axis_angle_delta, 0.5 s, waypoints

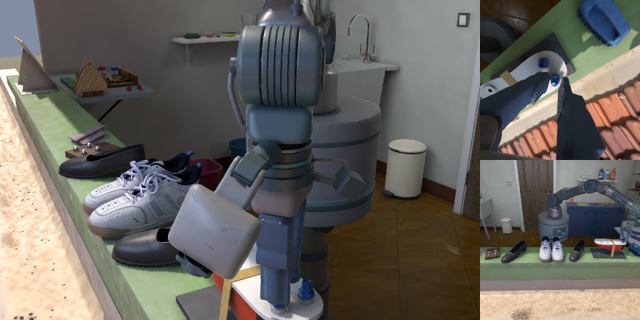R 677 346 159, -1 -1 -100, 96 28 -1, 19. Base. Camera 1060 598 470, -74 -59 -33, -62 79 -1

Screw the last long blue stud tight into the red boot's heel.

position: -0.8 0.7 0.0; rotation: 0.01 0.01 1.00 68.7
base: 0.0 0.0 0.0
